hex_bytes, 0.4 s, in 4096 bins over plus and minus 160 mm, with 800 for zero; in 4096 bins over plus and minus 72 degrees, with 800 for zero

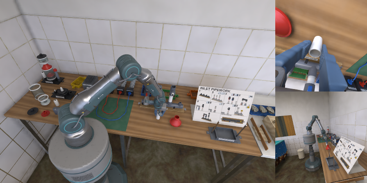R 167 959 776, 3 98 21, -99 -1 16, 30. Base. Camera 1031, 1 68 74, 100 -1 0

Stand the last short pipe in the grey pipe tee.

62B78A39781A80D85EFFD800800800
